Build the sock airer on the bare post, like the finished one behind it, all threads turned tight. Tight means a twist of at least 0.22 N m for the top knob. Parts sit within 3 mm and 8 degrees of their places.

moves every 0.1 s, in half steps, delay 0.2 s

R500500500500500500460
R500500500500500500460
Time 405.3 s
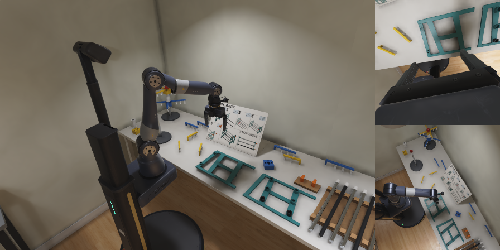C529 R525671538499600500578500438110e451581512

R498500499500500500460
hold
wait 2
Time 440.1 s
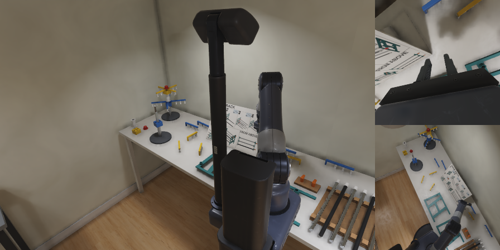C529 R605709548507600505551501414034e585591487

R604510458495544515500
R604508458497546516500
R604508458497544516500
R603506460497544514500
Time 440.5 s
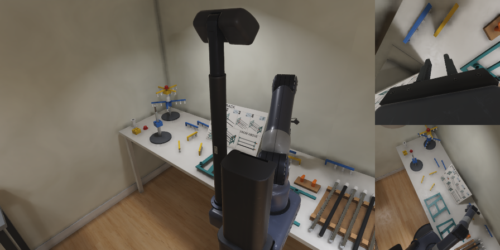C529 R628711539496600500520501402034e601595484

R603506460499546515500
R603506462501544515500
R603508462503544516500
R604508463505546517500
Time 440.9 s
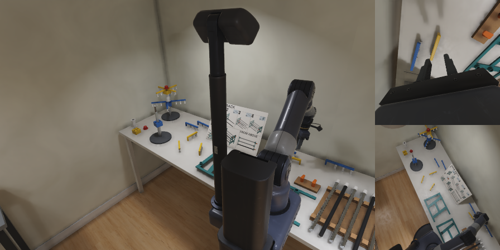C529 R651713531485599503486500401034e617602478

R604506465505544515500
R606506465506544513500
R604508465508544513500
R601514466509544512500
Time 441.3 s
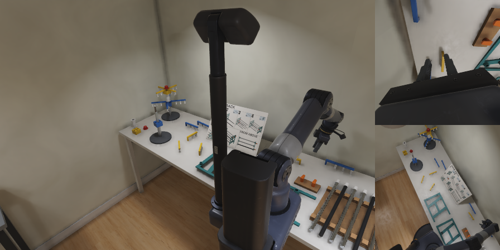C529 R674715523476596513453500412034e632613471

R594522470509540512500
R560534481506526506500
R527542490504512501500
R507528498
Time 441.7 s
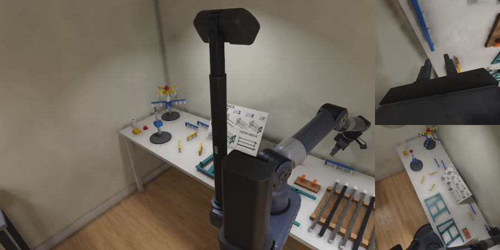C529 R693720517473593526430500428034e643628463

hold
hold
hold
hold
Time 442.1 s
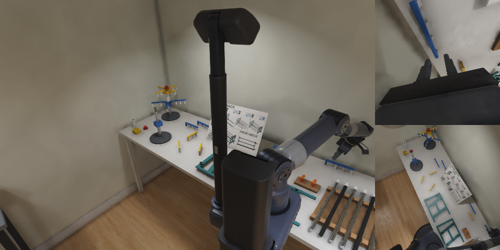C529 R694724517474593527429500430034e644631463

hold
hold
R496498501
hold
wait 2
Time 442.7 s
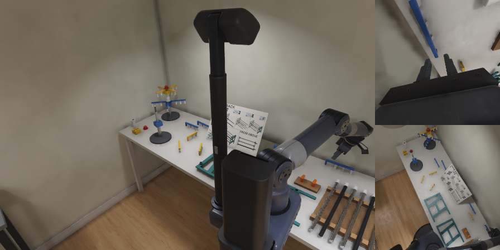C529 R694724517474593527429501429034e644631463

R494510504498500499500
R490520509
R495526509
R501528504
R501534503
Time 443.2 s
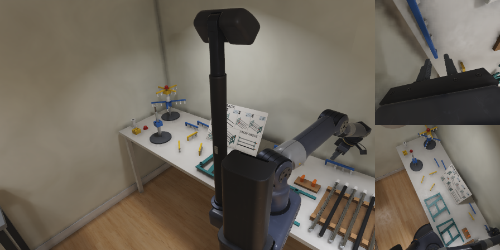C529 R693727518474593526429500429034e644634464

R503536503
R503534503
R501528503
R500516500
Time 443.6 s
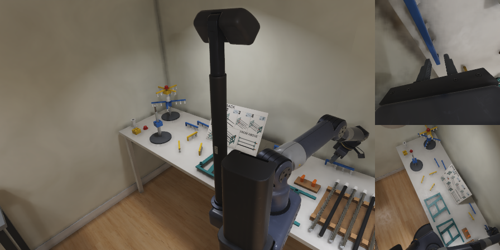C529 R693735519474593526429500429034e644642465

hold
hold
R498498499500500500466
hold
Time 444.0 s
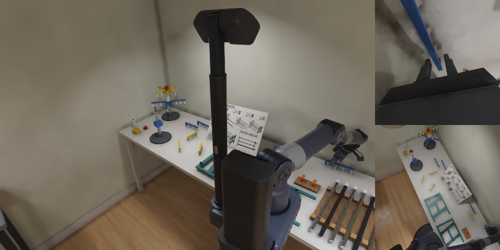C529 R694738520474593526429500429034e644645465

hold
hold
hold
hold
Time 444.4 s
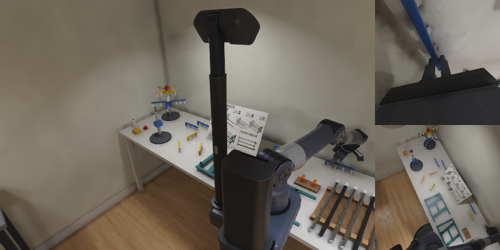C529 R694738520474593526429500429012e644645465

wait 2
R499474497
R496448499
R484422498500496500500
R463414497500490500500
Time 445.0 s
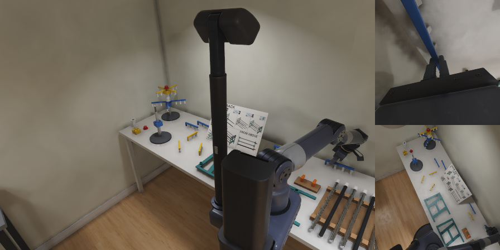C529 R694734520474593526429500429011e644639465

R431426497500484500500
R405452494499478502500
R394470494500474500500
R392478493500474500500
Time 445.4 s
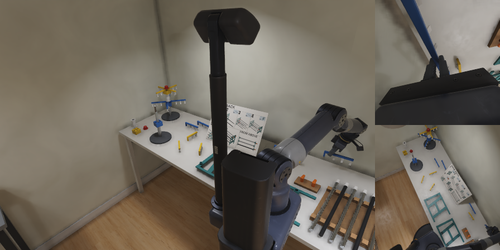C529 R682719519472593524436500423011e638617466

R390480493497474501500
R392480493497474501500
R389478495500472500500
R392478493500474500500
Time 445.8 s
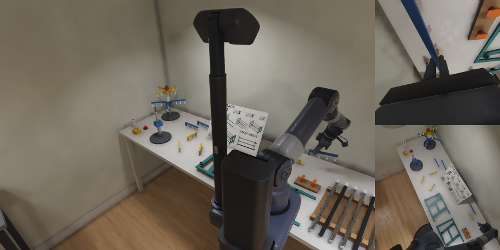C529 R659714518468593517452500412011e627602468

R394478494499474502500
R392478493499474502500
R394480494500474500500
R398480494500476500500
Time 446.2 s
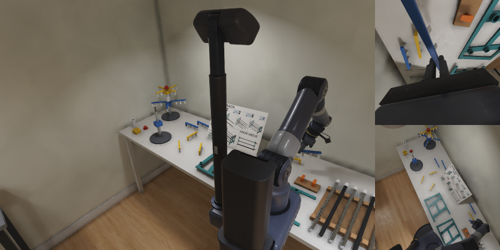C529 R635709517465593510471500404011e614591470

R419484495500480500500
R443488494499486502500
R473492497
hold
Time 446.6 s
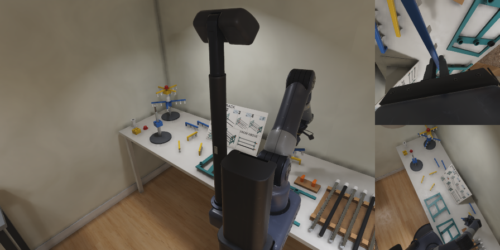C529 R615706517464593504488500401011e604585471

hold
R501500498
hold
hold
hold
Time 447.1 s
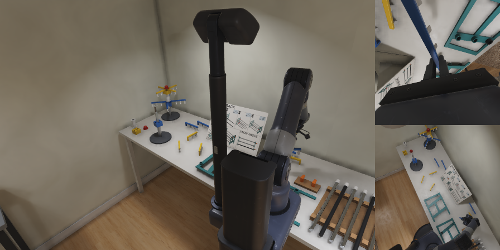C529 R613705517463593504489499401011e604584471

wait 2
B500502500
B500506500
R499500497 B500513500
B500520500
B500526500
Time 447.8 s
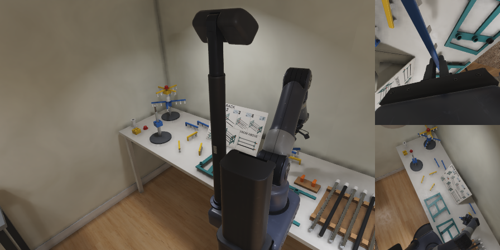C529 R611705518463593504489499401011e602584473

B501532500
B501539500
B500544500
R498498499 B500549500
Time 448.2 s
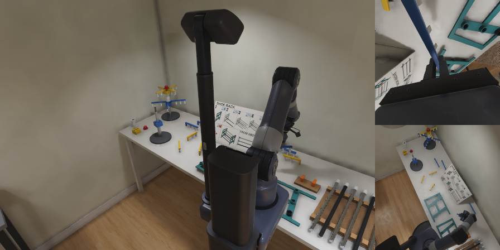C529 R600705527463593504489499401011e591584482

B501553500
B501558500
B501562500
B500565500
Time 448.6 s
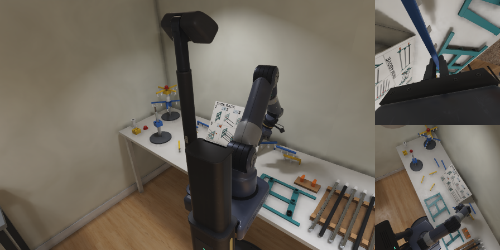C529 R582705541463593504489499401011e573584496

B500567501
B501569501
B501571500
B501572500
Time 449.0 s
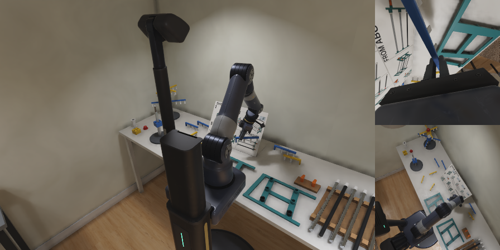C529 R558705560463593504489499401011e550584515

B501572500
B501571500
B501570500
B501568500
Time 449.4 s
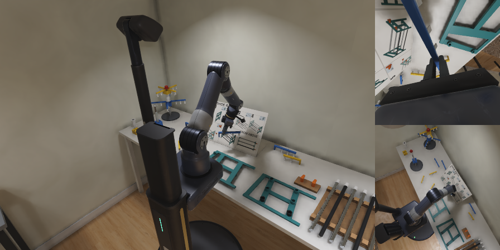C529 R534705580463593504489499401011e525584535

B500566500
B500562500
B501558500
B501555500
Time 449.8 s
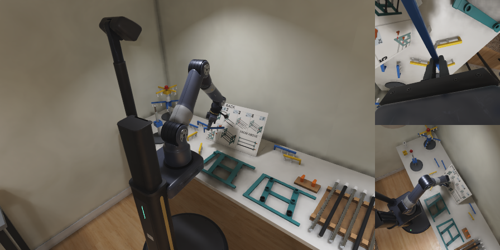C529 R511705598463593503489499401011e502584553

B500549500
B500545500
B501539500
B501534500
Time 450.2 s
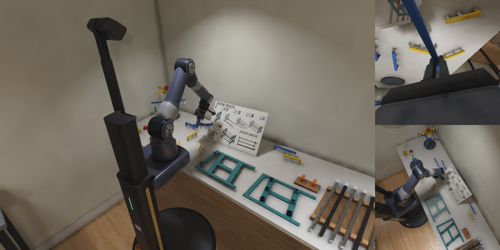C529 R493705612463593503489499401011e484584567

B500528501
B500522501
B500515500
B500508499
